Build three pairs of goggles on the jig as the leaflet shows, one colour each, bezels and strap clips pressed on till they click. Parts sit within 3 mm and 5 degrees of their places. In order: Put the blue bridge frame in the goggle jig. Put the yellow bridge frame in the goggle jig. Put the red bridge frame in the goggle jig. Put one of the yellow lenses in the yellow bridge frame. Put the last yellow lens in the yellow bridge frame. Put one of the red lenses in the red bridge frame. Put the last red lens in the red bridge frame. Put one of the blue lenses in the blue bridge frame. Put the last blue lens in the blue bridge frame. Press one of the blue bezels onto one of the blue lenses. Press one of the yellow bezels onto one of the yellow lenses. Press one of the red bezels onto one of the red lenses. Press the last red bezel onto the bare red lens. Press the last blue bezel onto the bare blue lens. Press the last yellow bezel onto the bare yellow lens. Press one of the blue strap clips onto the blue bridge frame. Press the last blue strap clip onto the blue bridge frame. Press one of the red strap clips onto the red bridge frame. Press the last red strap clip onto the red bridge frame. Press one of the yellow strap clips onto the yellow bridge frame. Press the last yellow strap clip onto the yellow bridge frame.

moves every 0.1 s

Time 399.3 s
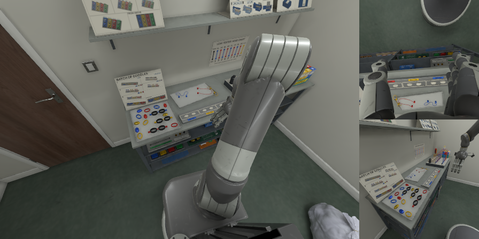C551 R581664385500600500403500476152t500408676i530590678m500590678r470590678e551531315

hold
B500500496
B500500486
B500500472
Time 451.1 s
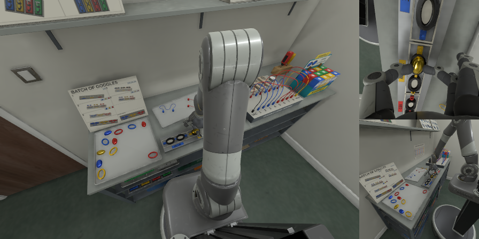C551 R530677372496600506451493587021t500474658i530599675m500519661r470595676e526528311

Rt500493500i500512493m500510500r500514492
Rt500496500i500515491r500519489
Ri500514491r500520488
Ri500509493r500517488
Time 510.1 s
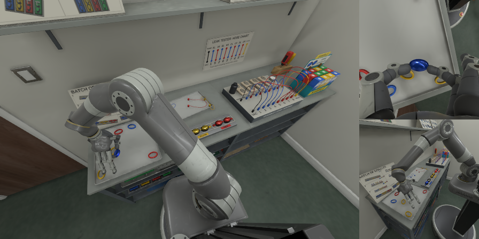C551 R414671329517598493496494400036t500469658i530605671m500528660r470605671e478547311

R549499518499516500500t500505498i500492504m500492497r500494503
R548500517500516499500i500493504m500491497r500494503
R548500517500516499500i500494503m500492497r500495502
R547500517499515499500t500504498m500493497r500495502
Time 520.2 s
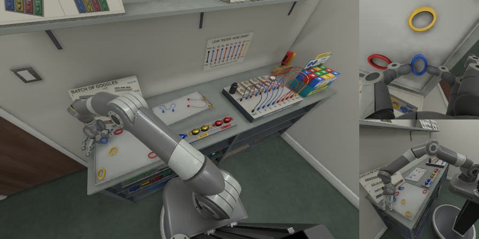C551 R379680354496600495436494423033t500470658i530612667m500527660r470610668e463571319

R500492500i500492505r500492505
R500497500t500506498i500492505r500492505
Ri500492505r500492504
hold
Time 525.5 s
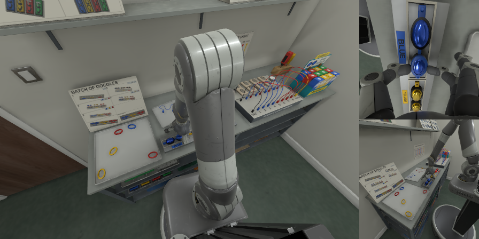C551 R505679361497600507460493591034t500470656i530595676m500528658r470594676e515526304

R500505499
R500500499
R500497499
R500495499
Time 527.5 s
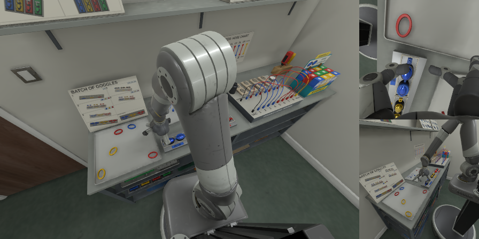C551 R471671353492600503440493580044t500465658i530623658m500532660r470622659e509525297

R448500490498489502500i500502498
R449500490498489503500
R449500490498489503500
R449500489498490502500
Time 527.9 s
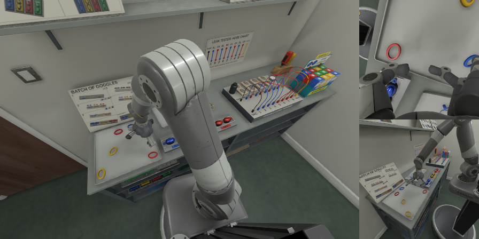C551 R448671348490599498427494569044t500465658i530624657m500532660r470624657e501529300

R448500489498490502500e477511503
R449500490499489503500
R449500490499489503500
R449501491498490502500
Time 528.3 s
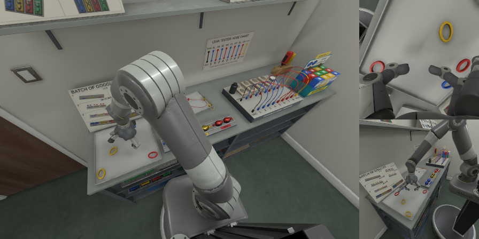C551 R424671344488599494417494556044t500465658i530624657m500532660r470624657e490534301

R449503490498489502500
R450505490498489502500
R454509491498490502500
R460513492498490502500
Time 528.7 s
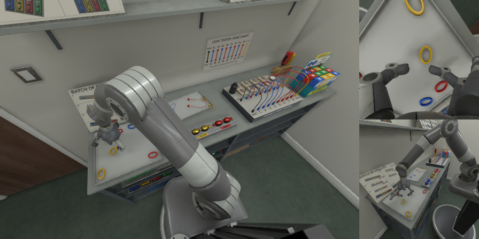C551 R403674339488599488409494541044t500465658i530624657m500532660r470624657e479544305

R474515495498492502500
R488515498499494502500
R497509500
hold
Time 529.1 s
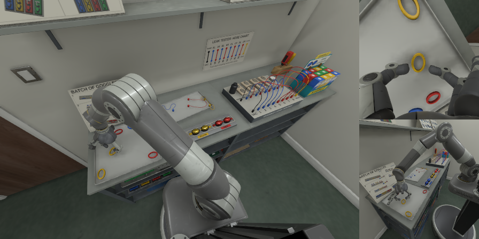C551 R398679338488598486406493535044t500465658i530624657m500533660r470624657e473550309

hold
hold
R500507501
R500513501500501500500
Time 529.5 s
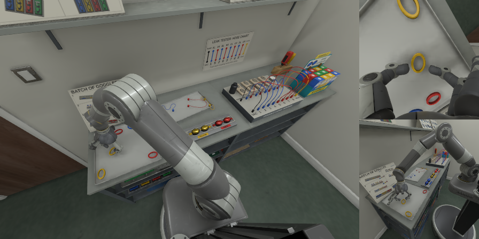C551 R398681338488598486407493535044t500465658i530624657m500532660r470624657e473551309

R500514501
R500510500
R501507500
R501505500
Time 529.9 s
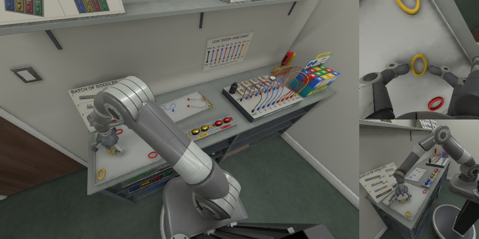C551 R398686338488598486407493536044t500465658i530624657m500532660r470624657e472553311

R500503500
R500502500
hold
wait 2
Rt500506500m500495500
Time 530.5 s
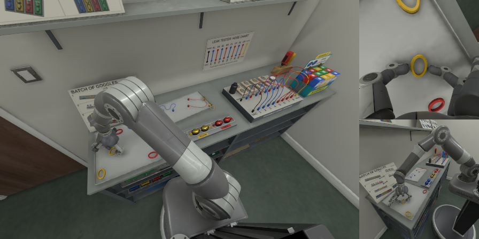C551 R398686338487598486407493536044t500465658i530624657m500532660r470624657e471554311

hold
Rt500506500m500495500
Rt500504500m500495500
Rt500498500m500499500
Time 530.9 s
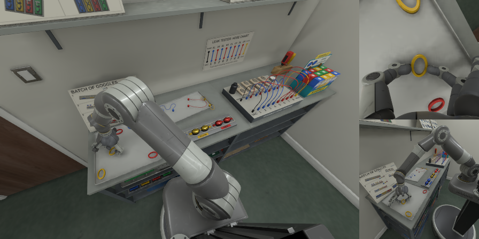C551 R398686338487598486407493536034t500471658i530624657m500528660r470624657e471554311

Rt500500499i500499502m500497498r500498502
Rt500501499i500495504m500495498r500493506
Ri500493506
R500498500t500503499i500492506m500494498r500492506
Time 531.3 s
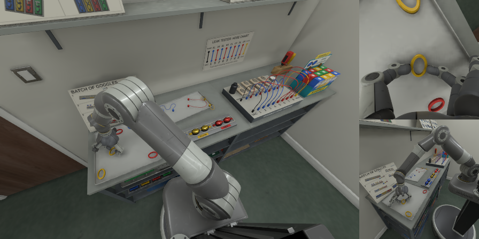C551 R398686338487598486407493536034t500470658i530619661m500527660r470619662e471554311

R500495500t500504499i500492506m500493498r500492506
R500491500t500505498i500492506r500492506
R500488500i500492505m500492497r500492505
R500487499t500506498i500492505r500492505
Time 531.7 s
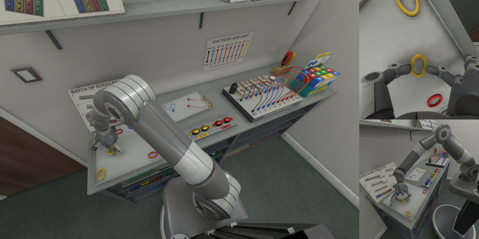C551 R398682338487598486407493536034t500470658i530609668m500527660r470609669e473552310

R500486500i500492505r500492505
R501489500i500492505r500492505
R501495500i500492504m500491497r500492504
R500499500i500492504
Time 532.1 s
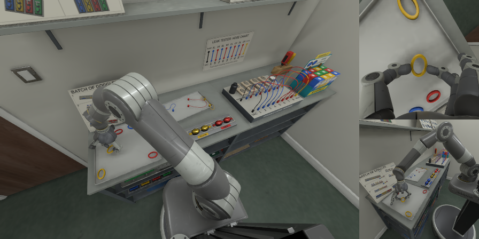C551 R398678338487598486407493536033t500470658i530600674m500527660r470599674e474550309

hold
Rt500505498i500496502m500491496r500496501
R505495501500501500500
R513485503500502500500e509488493
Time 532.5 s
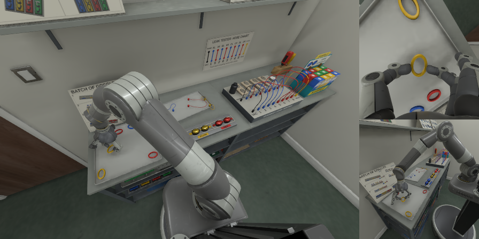C551 R400677339487598486407493537033t500470658i530595676m500527661r470594676e475549309

R526481506500504500500
R540486510500507500500
R549492513500509500500
R552495513499509500500
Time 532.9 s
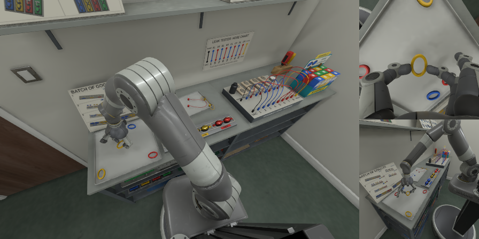C551 R417671343485598488412492547033t500470658i530595676m500527661r470594676e485540306

R552498512499508499500
R552499513500508499500
R552500513500508499500
R552500512499508499500
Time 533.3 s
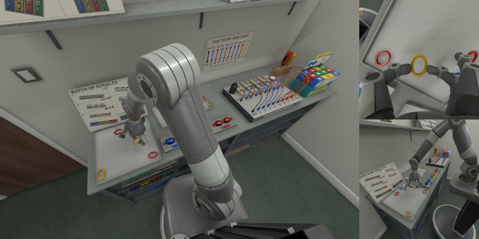C551 R441671349484598490419493558033t500470658i530595676m500527660r470594676e498533306

R552500512499508499500
R552500513500509499500
R552500513500509499500
R552500513500508500500
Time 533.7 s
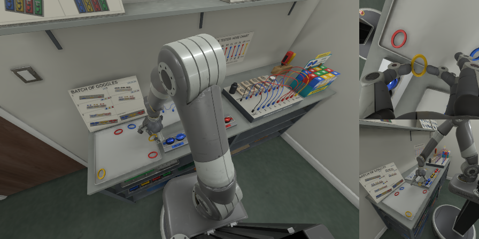C551 R464671355483598492427493568033t500470658i530595676m500527660r470594676e508529306

R552500513500508500500
R552500512500508499500
R552500512500508499500
R551500512500509499500e513497501
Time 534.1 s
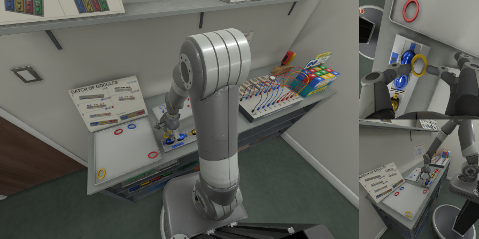C551 R488671361482598494436493577033t500470658i530595676m500527660r470594676e518526305

R551500513499509499500e511498502
R551500513499508499500
R552501512500508499500
R553501512500508500500
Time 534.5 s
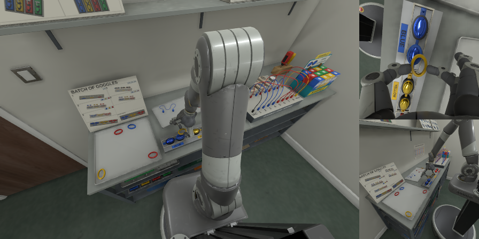C551 R511671367481598496447493584033t500470658i530595676m500527660r470594676e524526307

R550502512500508500500
R546504512500509499500
R536506509500508499500
R524508505500506499500
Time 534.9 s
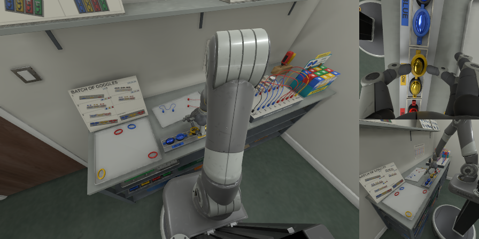C551 R529673371481598498458494590033t500470658i530595676m500527660r470594676e530528312

R512507503
R504504501
hold
hold
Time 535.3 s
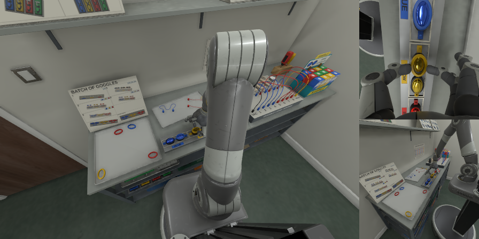C551 R531675372481598498459494591033t500470658i530595676m500527660r470594676e530529314

hold
R500501500500501500500t500508497i500501499m500487494r500502500
R500503501t500510496i500501500m500484492
R500505501m500483492r500501500
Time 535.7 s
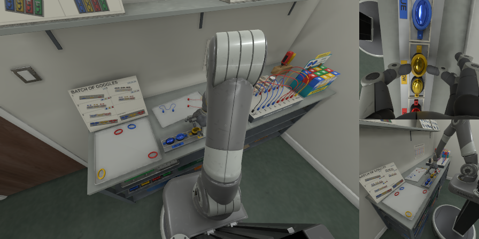C551 R531676372481598499460494591033t500470658i530596676m500527660r470596676e530529314

R500505500i500499500r500499500
R500504500
R500505500i500499500r500499500
R500506500
